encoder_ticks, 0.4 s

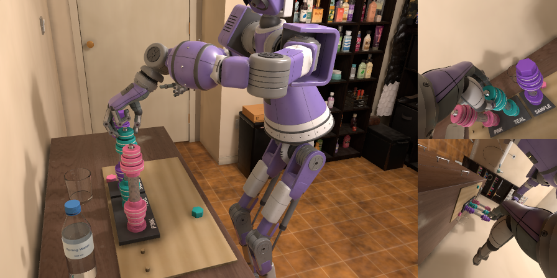R joints -42 56 38 108 -20 59 -15, 329 -352 204, 94 30 -15, -30 95 0, 96, tips 15 -12 123, 21 106 124, 4 106 125, -13 107 122. L joints 111 49 -91 100 61 -68 57, 579 193 272, 0 0 -100, -100 -2 0, 35, tips 15 -20 124, 24 -70 125, 6 -71 126, -10 -43 56. Torso joints 486. Base. Camera 666 1133 677, -30 -85 -42, -95 32 3
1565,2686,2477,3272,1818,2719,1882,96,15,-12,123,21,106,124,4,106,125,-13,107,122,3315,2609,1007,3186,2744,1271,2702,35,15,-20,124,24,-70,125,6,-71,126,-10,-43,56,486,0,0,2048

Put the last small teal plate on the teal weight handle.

1566,2686,2476,3271,1818,2719,1882,96,15,-12,123,21,106,124,4,106,125,-13,107,122,3310,2609,1006,3186,2739,1274,2704,44,15,-15,124,24,-76,125,6,-77,126,-10,-42,57,486,0,0,2048
